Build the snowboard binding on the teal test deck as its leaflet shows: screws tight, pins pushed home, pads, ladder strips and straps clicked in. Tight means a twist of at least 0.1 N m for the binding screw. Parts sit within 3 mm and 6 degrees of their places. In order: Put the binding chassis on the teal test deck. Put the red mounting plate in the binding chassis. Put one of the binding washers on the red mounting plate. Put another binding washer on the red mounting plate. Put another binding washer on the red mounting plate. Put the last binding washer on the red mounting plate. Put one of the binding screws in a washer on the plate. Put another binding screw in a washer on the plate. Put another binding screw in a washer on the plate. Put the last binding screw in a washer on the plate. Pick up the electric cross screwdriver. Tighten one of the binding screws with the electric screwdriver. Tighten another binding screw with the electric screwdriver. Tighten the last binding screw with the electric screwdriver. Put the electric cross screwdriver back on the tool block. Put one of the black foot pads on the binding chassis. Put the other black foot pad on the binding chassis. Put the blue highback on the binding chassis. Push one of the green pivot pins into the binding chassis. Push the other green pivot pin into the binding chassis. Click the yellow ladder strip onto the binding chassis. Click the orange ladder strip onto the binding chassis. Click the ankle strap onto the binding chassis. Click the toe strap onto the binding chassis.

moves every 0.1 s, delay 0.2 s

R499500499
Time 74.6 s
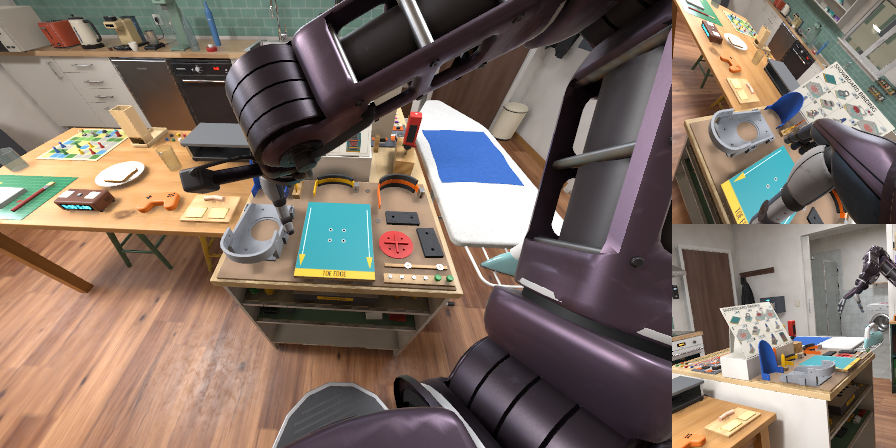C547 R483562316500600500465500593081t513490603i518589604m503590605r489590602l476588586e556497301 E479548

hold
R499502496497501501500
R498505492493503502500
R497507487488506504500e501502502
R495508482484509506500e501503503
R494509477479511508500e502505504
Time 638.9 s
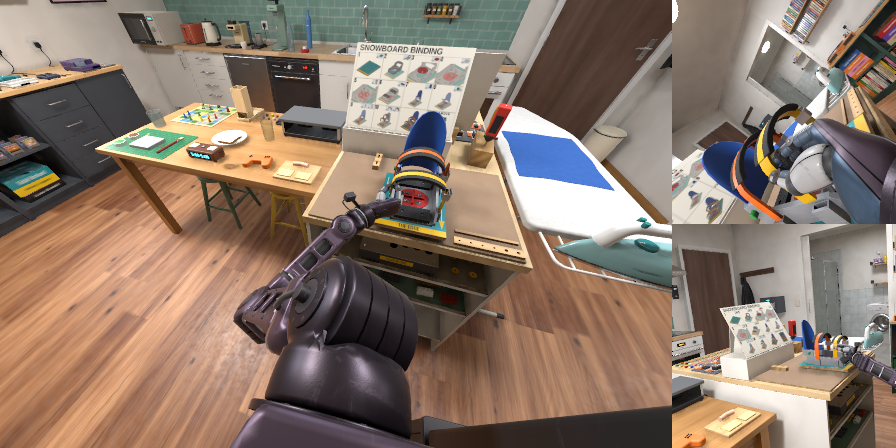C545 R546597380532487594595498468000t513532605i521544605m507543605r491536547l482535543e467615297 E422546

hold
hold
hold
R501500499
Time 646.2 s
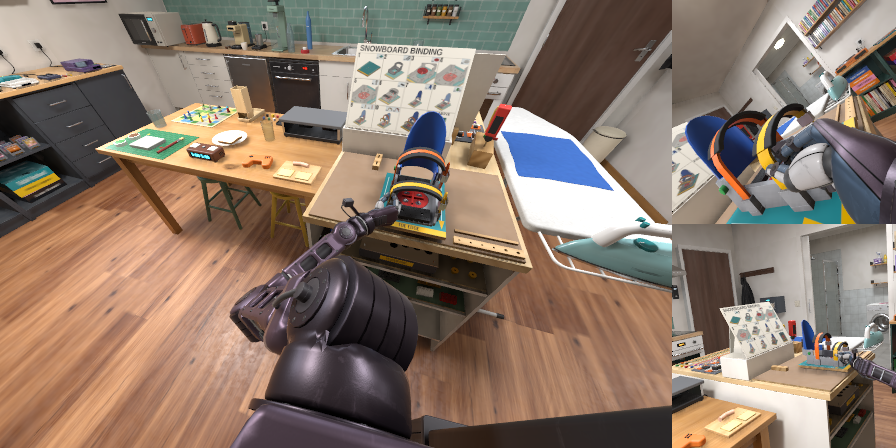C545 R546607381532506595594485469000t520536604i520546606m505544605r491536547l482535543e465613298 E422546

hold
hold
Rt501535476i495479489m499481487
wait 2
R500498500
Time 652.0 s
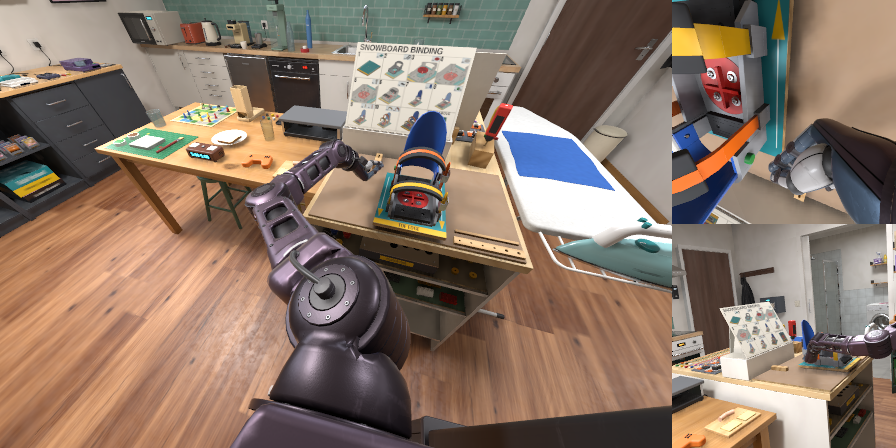C545 R543603417583499556502600499000t512534604i520540605m505541605r492535551l482534546e472577336 E422546

R510502503500499500500
hold
hold
hold
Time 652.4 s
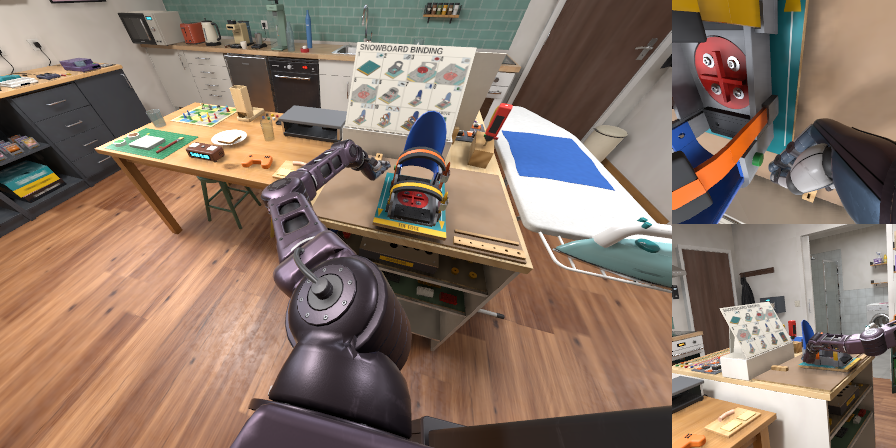C545 R549605420582500557500600500000t512534604i520540605m505541605r492535551l482534546e479576339 E422546

R504501497500499500500
R508503495499499499500
R509502495
R507501496
R506500497
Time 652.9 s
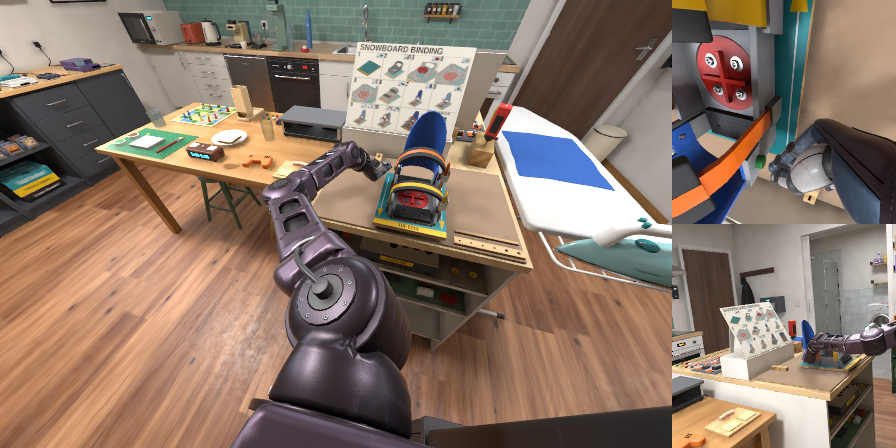C545 R550606420582500557501600500000t512534604i520540605m505541605r492535551l482534546e480576340 E422546

R507499497t500503498i500501500m500499499
R507498497
Ri501503501
hold
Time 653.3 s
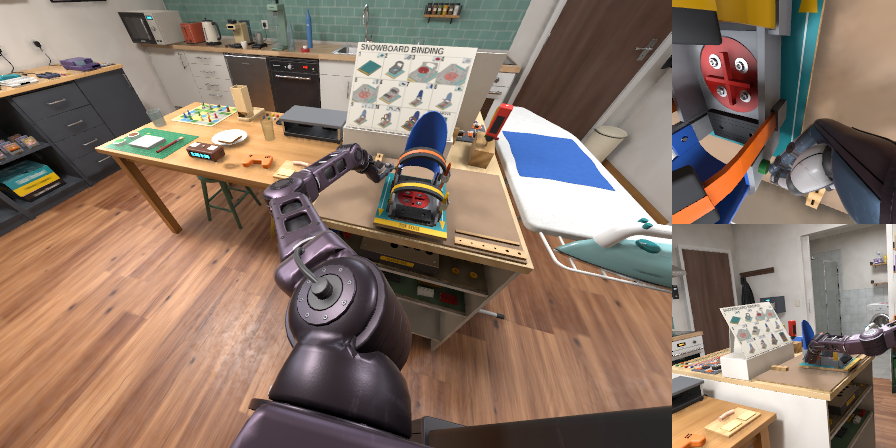C545 R552606419582500558501600499000t512533604i519538604m505540605r492535551l482534546e481577340 E422546

hold
R504498498t501504499
R502498498
R500498499
R497498500
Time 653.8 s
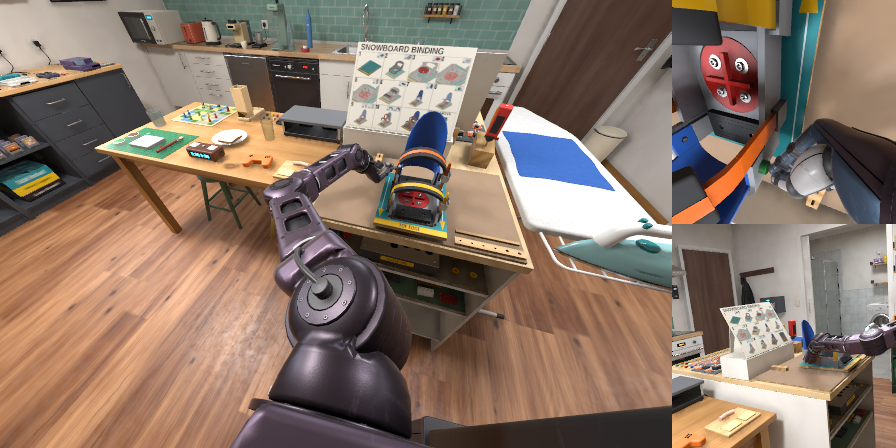C545 R552606419582500558501600499000t511533604i519538604m505540605r492535551l482534546e481576340 E422546

R492498501
R485497501
R478493496501501501500t500503499
R473488488501502502500
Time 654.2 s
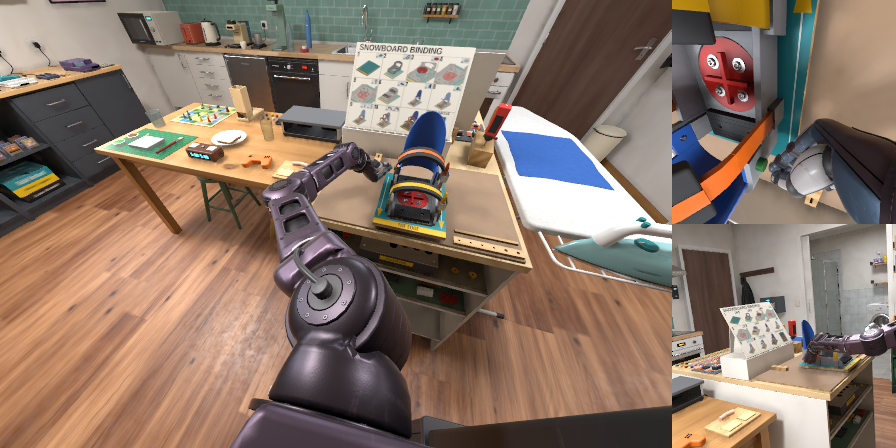C545 R549606420582500557501600499000t512533604i520540605m505540605r492535551l482534546e479577340 E422546

R467487480503503506500
R463488474504504511500
R461489469505505514500
R461489465505506516500
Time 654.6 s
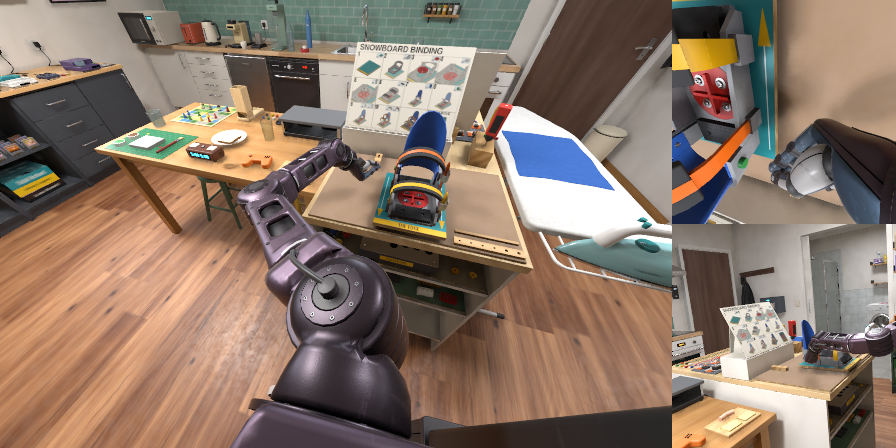C545 R537602414583504555494600502000t512534604i520540605m505541605r492535551l482534546e469574335 E422546

R463488464505507517500t500503499
R465487463504509518500
R469486464503510517500
R472486463502510517500
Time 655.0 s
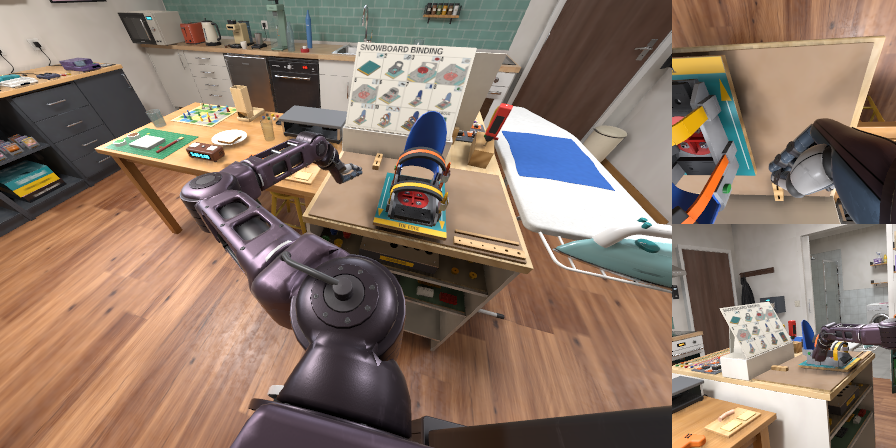C545 R521598400585520549471595511000t512534604i520540605m505541605r492535551l482534546e453564325 E422546

R475485463502510516500i500500499
R476484463502511516500t500504499
R479484464501512516500
R481484463501512516500
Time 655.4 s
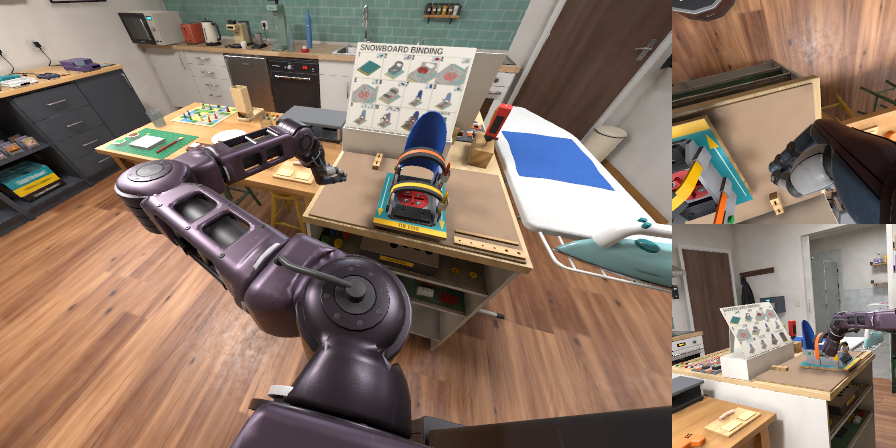C545 R508592384584539538451585520000t512534604i520540605m505541605r492535551l482534546e443552314 E422546

R483484463501513515500i500501500
R485484465501512514500
R488486471500511512500
R492490478500508509500
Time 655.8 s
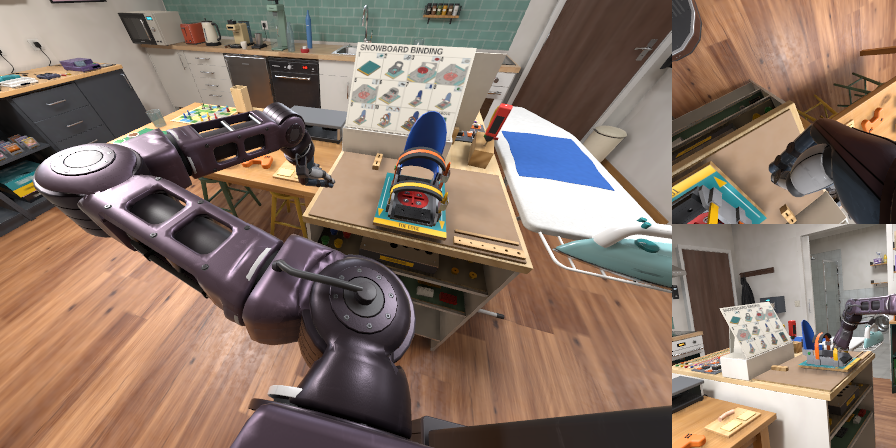C545 R500586369578557525438572532000t512534604i520539604m505541605r492535551l482534546e438541304 E422546

R496495488500505505500
hold
hold
hold
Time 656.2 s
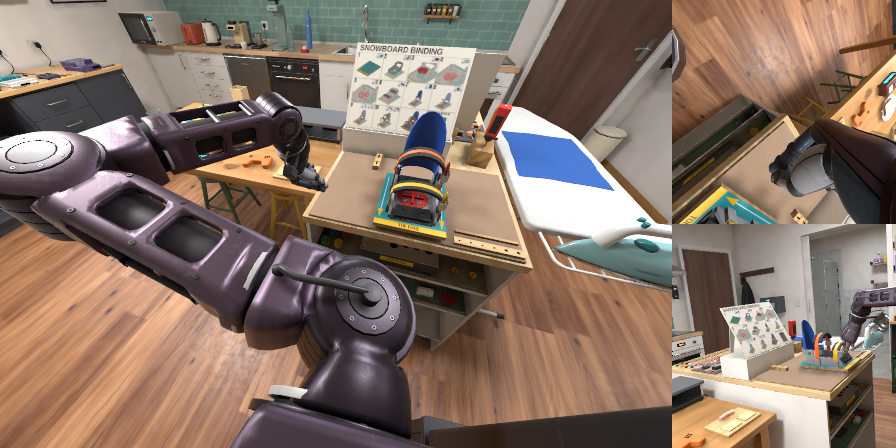C545 R496583361574565518434564538000t512534604i519539604m505541605r492535551l482534546e437535297 E422546

hold
hold
B499500497
B496498489
Rt500503499 B492496478
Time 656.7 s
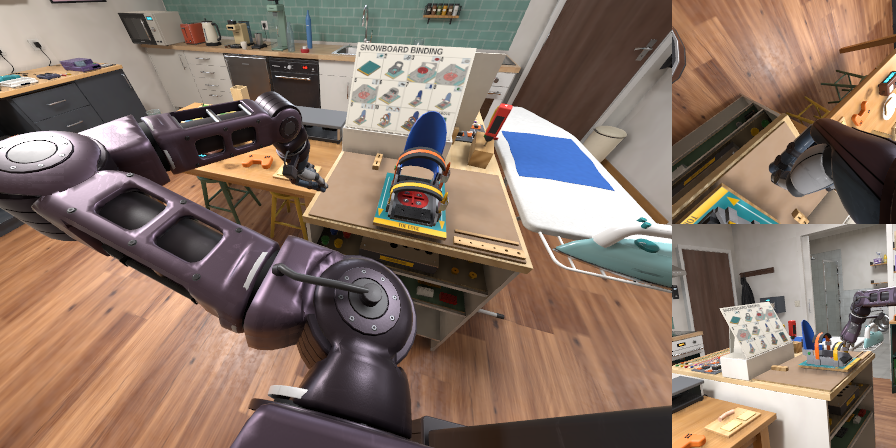C545 R496583361574565517434565538000t512534604i519539604m505541605r492535551l482534546e437535297 E422546

B487495466
B483494456
B480492447
B477491438
